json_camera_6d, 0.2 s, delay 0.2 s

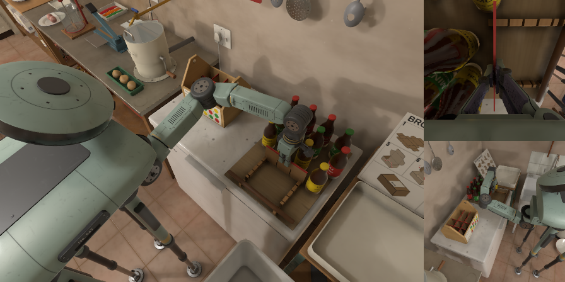R 287 75 970, 8 58 81, -70 61 -37, 2. Base. Camera 945, -8 -59 -81
{"arm": {"position": [0.287, 0.075, 0.970], "rotation": [0.705, 0.539, -0.461, -0.704, 0.607, -0.368], "gripper": 0.002}, "base": [0.000, 0.000, 0.000]}

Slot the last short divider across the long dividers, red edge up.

{"arm": {"position": [0.285, 0.063, 0.953], "rotation": [0.705, 0.539, -0.462, -0.705, 0.607, -0.367], "gripper": 0.000}, "base": [0.000, 0.000, 0.000]}
